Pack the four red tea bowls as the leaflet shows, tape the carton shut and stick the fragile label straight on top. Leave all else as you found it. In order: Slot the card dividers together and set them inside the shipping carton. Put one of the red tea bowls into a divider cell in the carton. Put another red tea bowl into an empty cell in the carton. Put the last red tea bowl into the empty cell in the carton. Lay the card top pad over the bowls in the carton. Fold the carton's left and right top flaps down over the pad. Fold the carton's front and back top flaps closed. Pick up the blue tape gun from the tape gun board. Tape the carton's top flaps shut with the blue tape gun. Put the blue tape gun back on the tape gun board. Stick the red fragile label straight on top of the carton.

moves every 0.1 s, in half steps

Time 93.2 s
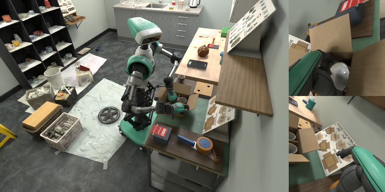C542 R556710432532594514584465541096t515488623i524605625m506606625r490540566l479539560e455717459 L551754498501600500473500596056t515502625i515405625m506456574r490460566l478460559e561696604

L484430501
L482420503504500502500
L482412503e512456502
L482410507502500502500t500501500i500499500e512456508
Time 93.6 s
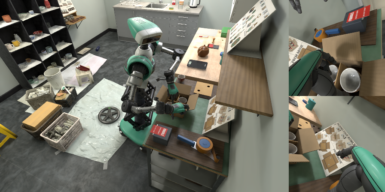C542 R556710432532594514584465541096t515488623i524605625m506606625r490540566l479539560e455717460 L551736498501600500472500596056t515502625i515405625m506456574r490460566l479461559e563687604

L485424521e513466526
L490444542t500501500i500498500
L500466564i500499500
L503484580502502504500t500501500i500499500
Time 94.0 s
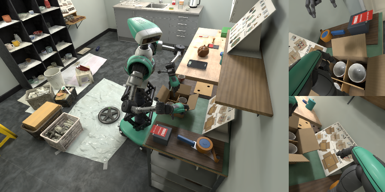C542 R556710432532594514584465541096t515488623i524605625m506606625r490540566l479539560e455717460 L555725509501600500472500596058t515503625i515403625m506456574r490460566l479461559e566680612

L505496592
L501502596502504504500t500502500i500499500
L497502596t500501500e488508604
L495502594502506502500t500501500i500499500e480504599
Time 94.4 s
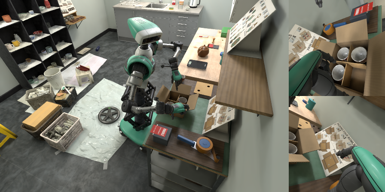C542 R556710432532594514584465541096t515488623i524605625m506606625r490540566l479539560e455717460 L563724529500600500472500596061t515505624i515402625m506456574r490460566l479461559e566680634

L493500594i500499500e475504595
L487500594500508502500t500501500i500499500
L485498594500510502500t500501500i500499500
L485496592t500501500i500499500
